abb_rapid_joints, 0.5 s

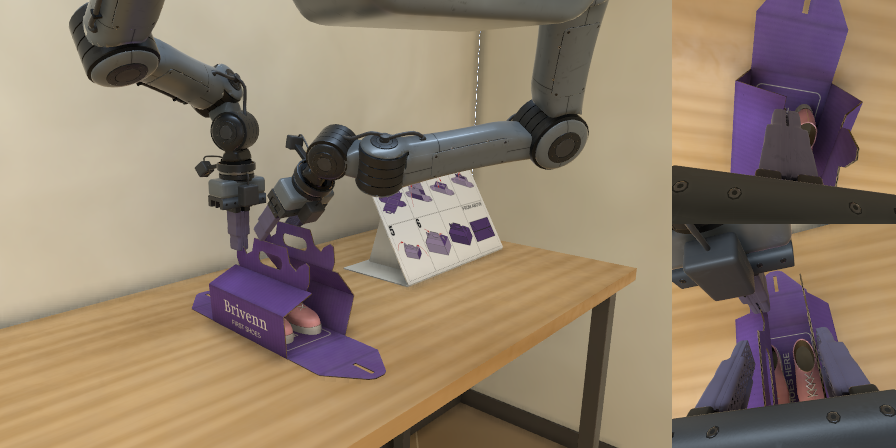R joints 22 23 -80 106 37 -63 -147, 433 10 186, 68 18 -71, 26 -97 0, 60. L joints 59 10 -79 60 -77 -28 -31, 508 58 145, 1 0 -100, 26 -97 0, 1. Torso joints 617. Base. Camera -553 415 450, 86 -46 -24, -47 -88 0
T_ROB_R: MoveAbsJ [22.0,23.5,-79.8,105.6,36.6,-63.4,-147.2], vmax, fine, tool0;
T_ROB_R: g_MoveTo 59.8;
T_ROB_L: MoveAbsJ [59.2,10.5,-79.3,60.4,-77.2,-28.4,-31.2], vmax, fine, tool0;
T_ROB_L: g_MoveTo 0.7;
Set_torso [616.8];
Set_base [0.0,0.0,0.0];

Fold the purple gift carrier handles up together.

T_ROB_R: MoveAbsJ [21.9,23.5,-79.8,105.6,36.5,-63.4,-147.2], vmax, fine, tool0;
T_ROB_L: MoveAbsJ [63.1,11.8,-83.5,64.3,-78.2,-23.6,-26.6], vmax, fine, tool0;
T_ROB_L: g_MoveTo 14.6;
